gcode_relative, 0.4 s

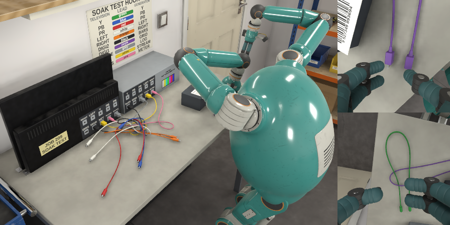R 342 -405 1051, 11 2 -99, -25 97 -1, 26, tips 0 -22 130, 12 21 131, -12 21 130. L 292 -112 921, 22 17 -96, -83 -48 -28, 26, tips 0 22 146, 12 -21 147, -12 -21 147. Base. Camera -332 1072 1785, 51 -64 -57, -78 -63 1

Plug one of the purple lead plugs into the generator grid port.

T1 G91 G1 X0.0 Y0.0 Z0.0 A0.0 B0.0 C0.0 S26.4
T2 G91 G1 X-15.0 Y-9.5 Z-20.9 A2.9 B-5.2 C-2.1 S17.2
T2 M100 (thumb) 0.0 -4.5 -0.3
T2 M100 (index) 0.0 3.7 -0.1
T2 M100 (middle) 0.0 4.2 -0.3
